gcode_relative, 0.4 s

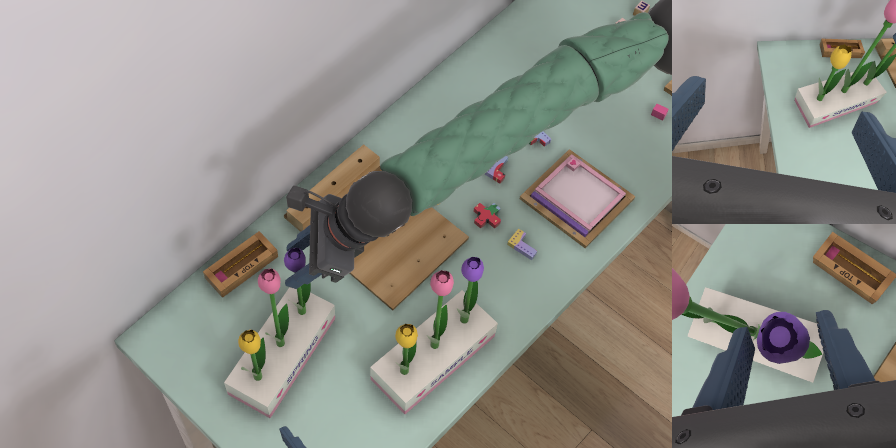R 700 348 1008, 35 47 -81, 81 -58 1, 48. L 460 578 1106, 86 -6 -50, -11 -99 -7, 110. Base. Camera 23 700 2390, 43 -27 -86, -57 -82 -3

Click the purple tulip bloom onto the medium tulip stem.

T1 G91 G1 X-19.4 Y-27.7 Z48.8 A0.0 B0.0 C0.0 S60.5
T2 G91 G1 X-0.2 Y-0.4 Z0.3
